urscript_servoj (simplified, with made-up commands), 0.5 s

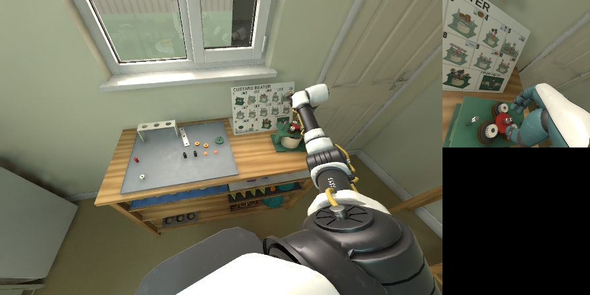R joints 35 49 61 19 -71 28, 475 -702 1046, -3 -5 -100, 63 -77 2, 28, tips 14 25 124, 24 68 126, 6 68 125, -10 40 66, -21 39 59. Torso joints 441. Base. Head -25 48. Camera 64 -40 1542, 60 -28 -75, -42 -91 0
servoj([0.6089, 0.8594, 1.0599, 0.3371, -1.2372, 0.4945])
rq_move(180)
set_thumb([0.014, 0.025, 0.124])
set_index([0.024, 0.068, 0.126])
set_middle([0.006, 0.068, 0.125])
set_ring([-0.010, 0.040, 0.066])
set_little([-0.021, 0.039, 0.059])
set_torso([0.441])
set_base([0.000, 0.000, 0.0000])
set_head([-0.4379, 0.8365])

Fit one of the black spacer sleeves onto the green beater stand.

servoj([0.4839, 0.8286, 1.4131, 0.4289, -1.3832, 0.4709])
set_thumb([0.015, 0.025, 0.124])
set_index([0.024, 0.069, 0.126])
set_middle([0.006, 0.069, 0.125])
set_base([0.000, 0.000, -0.0003])
